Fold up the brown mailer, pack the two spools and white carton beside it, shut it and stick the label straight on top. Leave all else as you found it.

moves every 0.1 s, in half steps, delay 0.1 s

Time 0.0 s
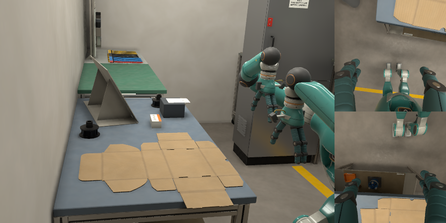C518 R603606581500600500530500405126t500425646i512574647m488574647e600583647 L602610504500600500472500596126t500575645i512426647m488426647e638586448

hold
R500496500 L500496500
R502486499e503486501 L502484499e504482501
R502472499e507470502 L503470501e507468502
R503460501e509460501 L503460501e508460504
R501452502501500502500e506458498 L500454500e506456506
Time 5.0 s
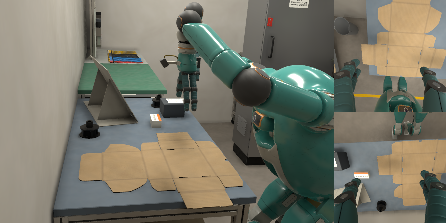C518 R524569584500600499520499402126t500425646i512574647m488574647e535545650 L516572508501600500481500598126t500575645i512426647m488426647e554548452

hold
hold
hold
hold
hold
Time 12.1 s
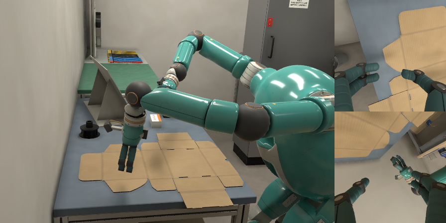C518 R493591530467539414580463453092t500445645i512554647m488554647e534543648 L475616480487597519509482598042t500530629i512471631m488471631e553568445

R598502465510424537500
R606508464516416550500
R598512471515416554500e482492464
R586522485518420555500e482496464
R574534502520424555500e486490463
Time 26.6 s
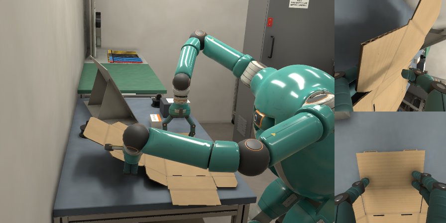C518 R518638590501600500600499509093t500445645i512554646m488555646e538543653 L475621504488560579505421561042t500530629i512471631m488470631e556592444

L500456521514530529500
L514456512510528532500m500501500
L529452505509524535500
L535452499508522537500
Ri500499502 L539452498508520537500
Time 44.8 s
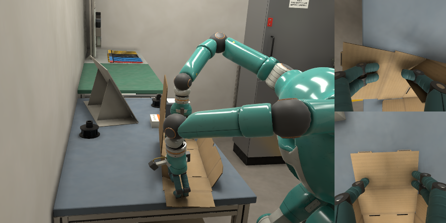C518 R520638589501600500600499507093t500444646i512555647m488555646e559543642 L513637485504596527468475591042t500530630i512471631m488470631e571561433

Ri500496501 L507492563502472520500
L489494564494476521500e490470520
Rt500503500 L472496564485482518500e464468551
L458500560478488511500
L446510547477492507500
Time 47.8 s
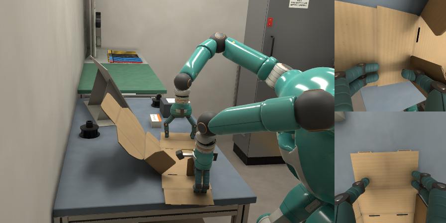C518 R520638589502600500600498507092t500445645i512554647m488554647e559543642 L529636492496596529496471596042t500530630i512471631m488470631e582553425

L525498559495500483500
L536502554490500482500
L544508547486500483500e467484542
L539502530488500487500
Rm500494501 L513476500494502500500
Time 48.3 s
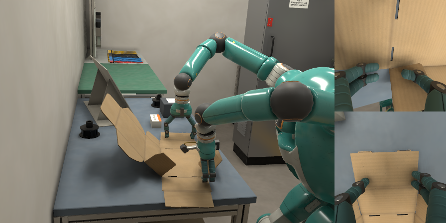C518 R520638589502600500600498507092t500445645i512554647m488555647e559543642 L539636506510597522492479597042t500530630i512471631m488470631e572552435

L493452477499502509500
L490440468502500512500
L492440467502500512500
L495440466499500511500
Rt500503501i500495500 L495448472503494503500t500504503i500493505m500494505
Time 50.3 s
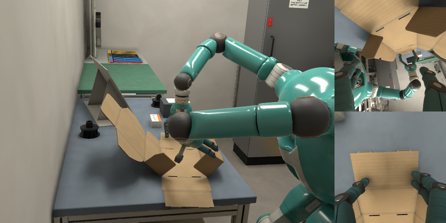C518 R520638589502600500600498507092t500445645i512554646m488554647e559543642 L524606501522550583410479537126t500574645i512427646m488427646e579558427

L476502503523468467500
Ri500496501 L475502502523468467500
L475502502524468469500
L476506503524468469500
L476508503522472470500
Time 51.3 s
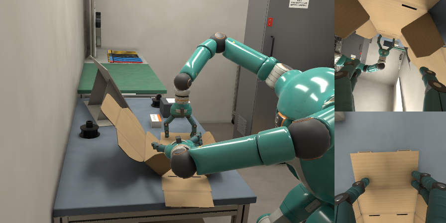C518 R520638589502600500600498507092t500445645i512554647m488554647e559543642 L511606503496515599402518493126t500574645i512427646m488427646e580570424

L478506503
L486502502
hold
hold
L497502499
L494508500501500496500
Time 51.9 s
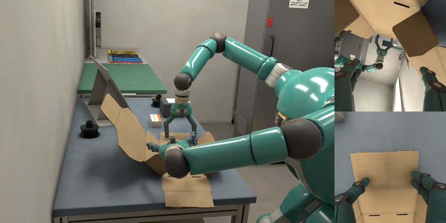C518 R520638589502600500600498507092t500445645i512554647m488554647e559543642 L507606503496515599402518493126t500574645i512427646m488427646e577571426

L487522500502500487500
L485532499502500480500i500499500m500499500
L487534500502500474500e479512521
L501528502501500477500
L523512505499500492500
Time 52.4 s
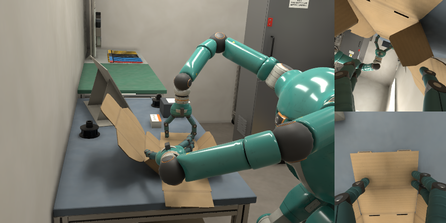C518 R520638589502600500600498507092t500445645i512554647m488554647e559543642 L505612503498514599405532494126t500574645i512426646m488426646e573574430

L542502506499500504500t500501500
L551502507499500509500
L551508509499500509500
Rm500494501 L549514508499500504500t500498501
L546520506499502503500
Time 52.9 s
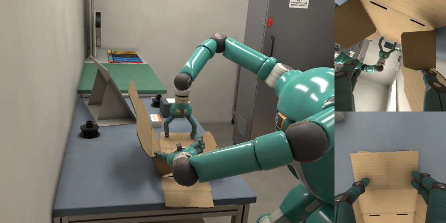C518 R520638589502600500600498507092t500445645i512554647m488554647e559543642 L514612504497514599405530493126t500577645i512426646m488426646e580571423

L544524507499502503500
Rt500503501 L540528506498500507500
L528532504497500518500
L515532501498500520500t500499500i500502501m500502501
Ri500497501 L504524501498500507500t500495502i500505502m500505502
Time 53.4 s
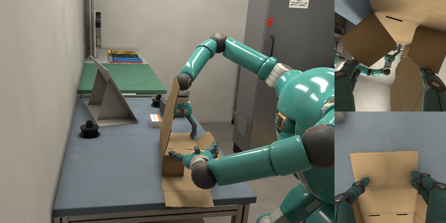C518 R520638589502600500600498507092t500444646i512554647m488554647e559543642 L526616506495514599401515493126t500575646i512426646m488426646e587572418

L497516499e495496504
L494514500
Rm500495501 L492514501499500492500
L492514501499500492500
L492514501
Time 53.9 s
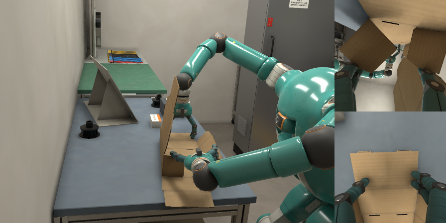C518 R520638589501600500600499507092t500444646i512554647m488554647e559543642 L526617506495514599401510493125t500571647i512428647m488431648e586572418

L492514501499500492500
L490514501
Ri500498501 L490514501i500503501
L488516502
L488516502499498492500
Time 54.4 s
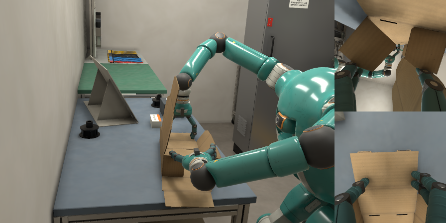C518 R520638589501600500600499507092t500444646i512554647m488554646e559543642 L525617507495514599401512494120t500567649i512429647m488431648e585572419

Rt500504500m500496501 L487514500m500501500
L487516500
L485516500499500492500
L485516499
L487518498t500505498
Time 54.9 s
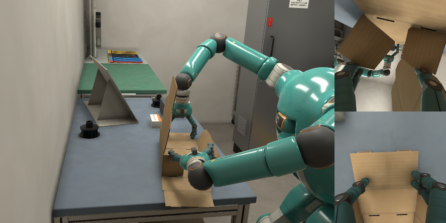C518 R520638589502600500600498507092t500445645i512554647m488554646e559543642 L523616507495514599401513494116t500564649i512430648m488432648e584573420

L487518498
L487520498
Rt500503500i500499501m500496502 L485520499498498492500t500505498i500502500m500501500
L485520499i500503500
L487522498498498494500
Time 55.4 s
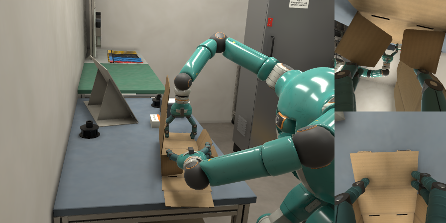C518 R520638589502600500600498507092t500445645i512554647m488554647e559543642 L521616508495514599401513494114t500562650i512431648m488432648e582573421

L489522497t500505498i500503500m500501500
Rm500497501 L487522498t500504498m500502500
Rt500502500 L487524498
L489526497498498494500t500503498i500502500
Rt500501501 L491526497499498496500i500503500m500502499
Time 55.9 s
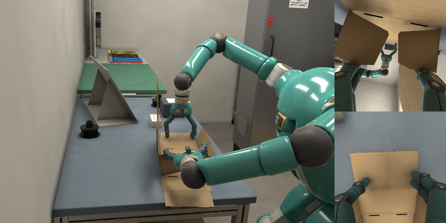C518 R520638589502600500600498507091t500446645i512554647m488554647e559543642 L518616508495514599401511493111t500562649i512433647m488435648e581574422

hold
Lt500501499i500503500m500502499
Ri500500501 Lt500500499i500503500m500502500
Li500503500m500502500
Ri500500501 L497524497t500500499i500503500m500502500
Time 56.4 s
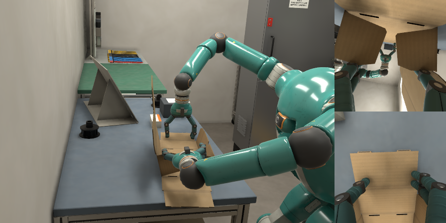C518 R520638589502600500600498507091t500446646i512554647m488554647e559543642 L517616508494514599401509493108t500562647i512436647m488437647e581574422

Rt500500499i500501500m500498501
R499512503 Lt500494500i500508501m500507500
R499486503 Lt500483501i500516502m500515501
R495464504499492504500t500507501i500494500m500494500 L497522497498500494500t500471499i500525501m500524501
R483460507495472504500t500512497i500489499m500490498 Lt500474497i500524499m500523499
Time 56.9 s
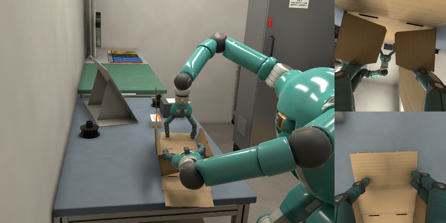C518 R520637590502600500600498506090t500446645i512554647m488553647e560543643 L517617508494514599401509493091t500552647i512443648m488445648e581574422

R475472514492456501500i500489498m500491497 L499516498499500496500t500482496i500519498m500518498
R473480519491450499500t500507495i500488491m500489490 Lt500497498i500505499m500505499
R470482518491450499500t500505495i500487485m500487485e502506508 L500508500500500500500t500509501i500494500m500494500
R469480516491450499500t500508491i500489486m500489487 Lt500516502i500489501m500487501
R468482510493448498500t500512491i500499499m500499500 Lt500517501i500487500m500486500
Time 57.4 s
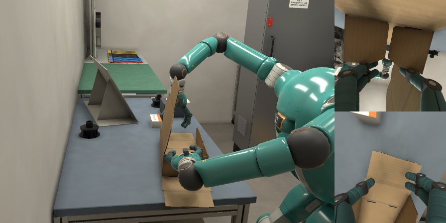C518 R514629594502600494590501543061t500459641i512537639m488536639e563543647 L516618507494515599401510493048t500530645i512465647m488466647e580575423

R464488507493448498500t500513495i500496502m500496502 Lt500515501i500489500m500489500
R461494502491450499500t500498500i500497498m500497498 Lt500512499i500492499m500492499
R460498498491450499500t500496499i500497495m500498495 Lt500510500i500494500m500494500
R462500491493450498500t500497496m500500495 Lt500509500i500496500
R460502487493450498500t500502495i500500498m500500498 Li500497500m500497500
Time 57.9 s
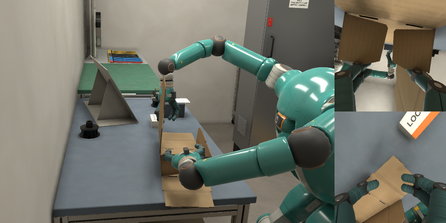C518 R505625595508599488560505580045t500467634i512529632m488529632e559548645 L517617508495514599401509493079t500546646i512450647m488450647e581574423

R462504485491448499500t500502500i500497499m500496499 Lt500506499i500498499
R462508485491448499500t500508499i500491497m500491497 Lt500505499i500498499m500498499
R463508482491450499500t500499501i500499500m500499500e472522452 Lt500505499
R463506482493450498500t500500499i500502501m500502501
R468504485494456500500 Li500499500
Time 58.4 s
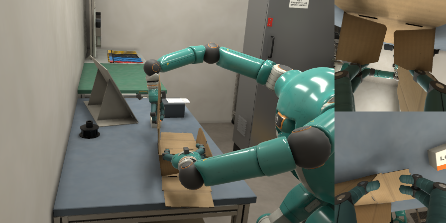C518 R495627591517597485517512598036t500472630i512525629m488524629e551555634 L517617508494514599401509493087t500551646i512447646m488447647e581574423

R482506491 Lt500504500
R493504498500494500500i500501500
R498500501m500501500
hold
R499508496
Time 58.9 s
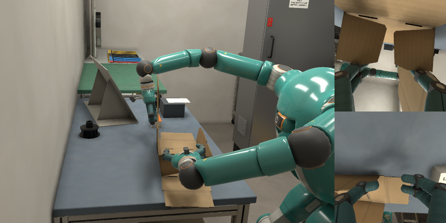C518 R491627589520597486497515599042t500470630i512529631m488528631e547558627 L517617508494514599401508493089t500552646i512446646m488446647e581574423

R500528487
R502542480
R503548478500498500500
R513542483499500503500
R539530496496510508500
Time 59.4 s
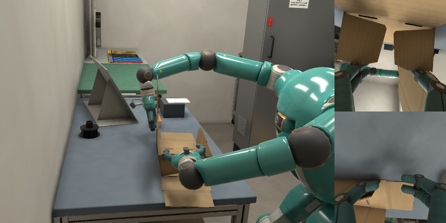C518 R492633586520597486497515599042t500469630i512529631m488529631e546562626 L517617508494514599401508493089t500552646i512446646m488446647e581574423

R561518506494518513500 L499518498
R569510499493522519500
R568508483494522521500e544464566
R561506468495522523500e537460543
R550506461495524525500e524470524
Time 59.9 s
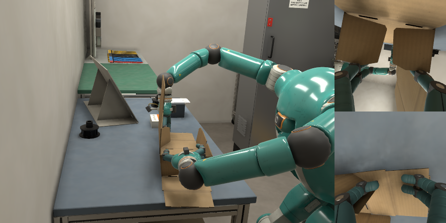C518 R506639584504598480510520598042t500469630i512529631m488529631e556555644 L517617508494514599401509493089t500552646i512446646m488446647e581574423

R539504456498524526500t500501500e511472503
R527504454502524527500e499472484
R514502451506522525500
R503500451509522527500
R492496450511520528500
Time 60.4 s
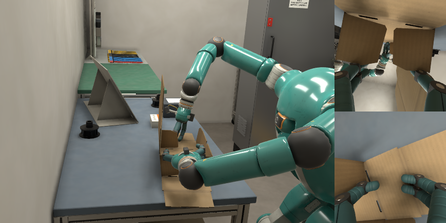C518 R515640572475595483526524594041t500470630i512529631m488529631e557548642 L517617507494514599401509493089t500553646i512446646m488446647e581575423

R480494452515516529500t500499500
R462492453517510528500
R458488467514502519500
R489476504501488491500e512478511
R518462536492478467500e537470570
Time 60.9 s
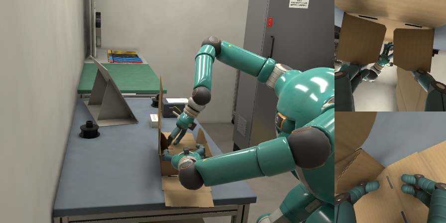C518 R508638560453588498531519593041t500470630i512529631m488529631e550546625 L516617507494514599401509493090t500553646i512446646m488446647e581574423

R522450548490474461500
R510444545493472464500
R501440544496472468500
R508446544498476473500
R539468542500482485500
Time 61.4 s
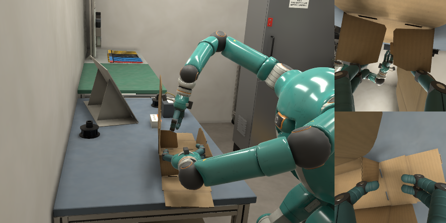C518 R512624571482597485514517598042t500470630i512529631m488529631e559542641 L516617507494514599401509493091t500554646i512446646m488446647e581574423

R566490542501488496500
R579498542500492500500e552492559
R579500542501492502500
R578502540501490502500
R573514538501490502500
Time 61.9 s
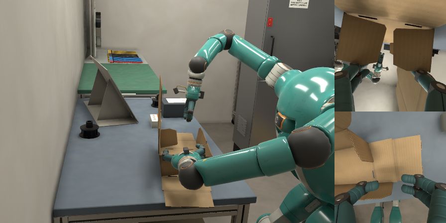C518 R529619583488598484502517599042t500470630i512529631m488529631e572541656 L516617507494514599401509493091t500554646i512446646m488446647e581574423

R556540524503492501500
R534568508502492499500
R514584498502490499500
R494578494500492500500e466518479
R463546497499496498500e470508478
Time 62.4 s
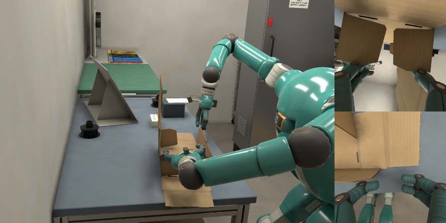C518 R542632588488598484493516599042t500470630i512529631m488529631e576546662 L517617507494514599401509493091t500554646i512446646m488446647e581574423

R439514499498498494500e474502479
R433502486497500490500
R440500469497500490500
R452500454497500490500
R466498446497500490500
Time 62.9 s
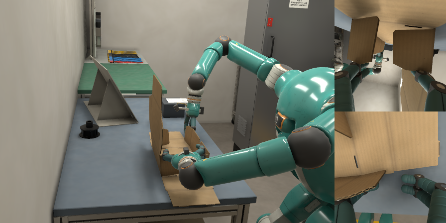C518 R529638585495598481492518598042t500470630i512529631m488529631e566548654 L517617508494514599401508493090t500554646i512446646m488446647e581575423

R481500439498500488500
R496500436500500487500e461502443
R513502437500500487500e468498447
R528504443501502489500e478494459
R542504453500502494500
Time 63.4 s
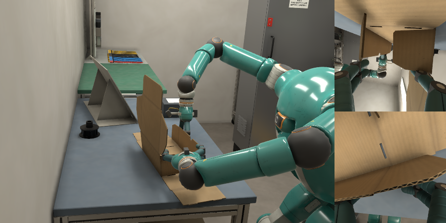C518 R526638568506598480494521598042t500470630i512529631m488529631e556549640 L516617507494514599401508493090t500554646i512446646m488446647e581575423

R538496469
R504476499499500503500
R471454522500500506500
R465442528499500509500
R473438527499500509500
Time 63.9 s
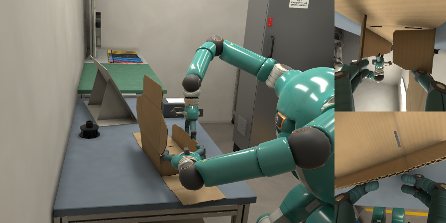C518 R531634563506598480495521598042t500470630i512529631m488529631e556546639 L517617507494514599401508493091t500554646i512446646m488446647e581575422

R481434527499500509500
R484438535501498508500e533474531
R481454559501490508500
R477470581501484508500
R477482593502484506500
